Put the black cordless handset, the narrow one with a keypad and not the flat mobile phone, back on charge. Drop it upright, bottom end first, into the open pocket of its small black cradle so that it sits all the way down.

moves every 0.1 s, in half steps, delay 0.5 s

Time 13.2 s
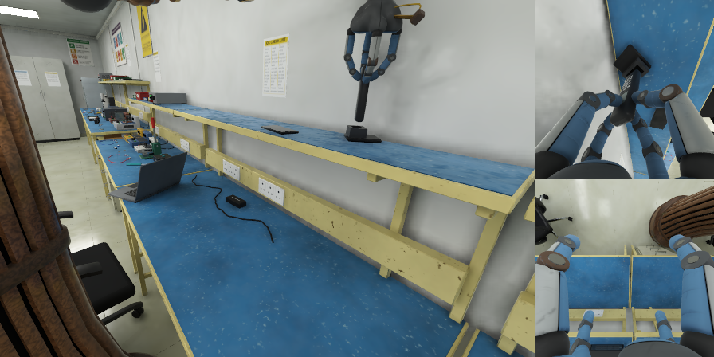C520 R501481237500600499512501599195t500390679i609500679m500609679r391500679e476417337 L571488441506596528480528406042t500531676i519500678m500469676r483500678e477420477

hold
L497500496503500499500
L496504495
L495506497
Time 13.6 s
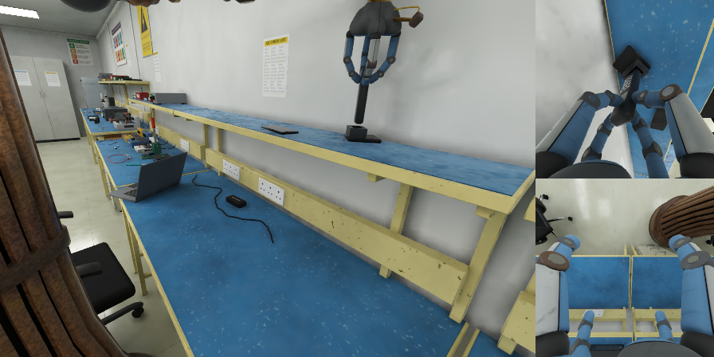C520 R501481237500600499512501599195t500390679i609500679m500609679r391500679e476417337 L570489441506596527480528406042t500531676i519500678m500469676r483500678e477421477

L496508500
L496508498m500533482r545500460
L496508498
L497508496
L497508496
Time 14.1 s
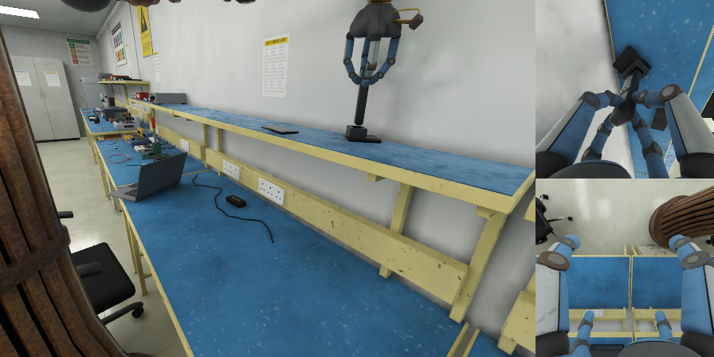C520 R501481237500600499512501599195t500390679i609500679m500609679r391500679e476417337 L570490441507596528480529406042t500531676i519500678m500469676r483500678e477421477

L497508496
L496508498
L496508498
L496506498
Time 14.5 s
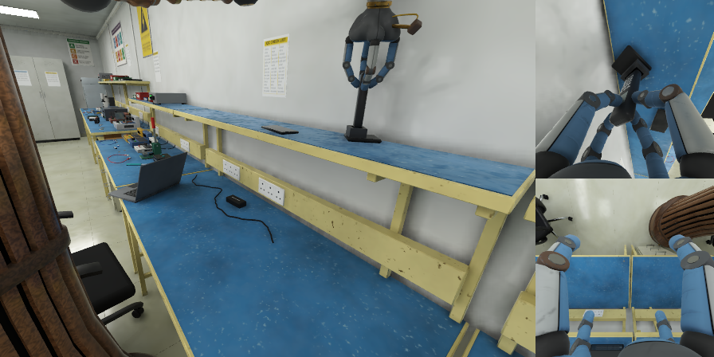C520 R501481237500600499512501599195t500390679i609500679m500609679r391500679e476417337 L570492441507596529480529406042t500531676i519500678m500469676r483500678e477423478

L495506497
L495508497
L496508498
L496508498e509502491
